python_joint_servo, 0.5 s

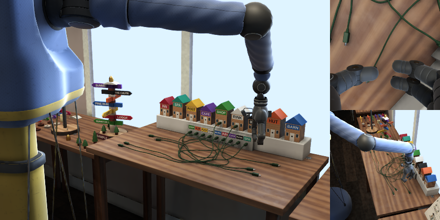R joints 73 80 -99 81 -63 0 82, 588 -825 96, 1 -2 -100, 99 16 0, 21, tips 0 -22 159, 15 21 160, -15 21 160. Torso joints 887. Base. Camera -1038 -844 649, 93 27 -25, 28 -96 0
arm.servo_j([1.274, 1.390, -1.729, 1.406, -1.108, -0.004, 1.433])
arm.gripper.move(0.021)
arm.move_thumb(0.000, -0.022, 0.159)
arm.move_index(0.015, 0.021, 0.160)
arm.move_middle(-0.015, 0.021, 0.160)
torso.move(0.887)
base.move(0.000, 0.000, 0.000)

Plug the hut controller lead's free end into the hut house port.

arm.servo_j([1.150, 1.367, -1.728, 1.249, -0.998, 0.051, 1.626])
arm.move_thumb(0.000, -0.023, 0.159)
